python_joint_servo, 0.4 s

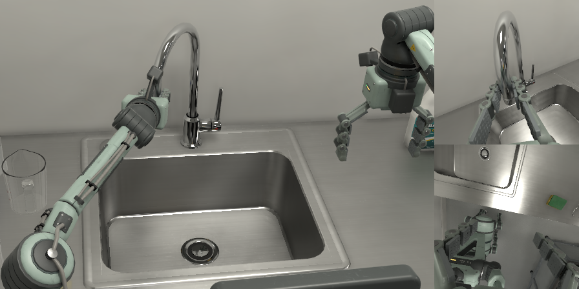R joints 157 17 -141 53 -30 115 -160, 509 -213 1246, 0 0 -100, 0 -100 0, 116. L joints 124 24 -120 62 88 -25 37, 879 123 1149, 92 -25 -31, -27 -96 0, 22. Torso joints 264. Camera -403 255 1959, 79 -17 -59, -16 -98 6
right.servo_j([2.749, 0.293, -2.465, 0.923, -0.518, 2.011, -2.798])
right.gripper.move(0.116)
left.servo_j([2.163, 0.425, -2.091, 1.087, 1.539, -0.445, 0.654])
left.gripper.move(0.022)
torso.move(0.264)

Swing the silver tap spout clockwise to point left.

right.servo_j([2.749, 0.291, -2.465, 0.922, -0.518, 2.012, -2.797])
left.servo_j([2.161, 0.427, -2.089, 1.080, 1.541, -0.450, 0.643])
left.gripper.move(0.019)
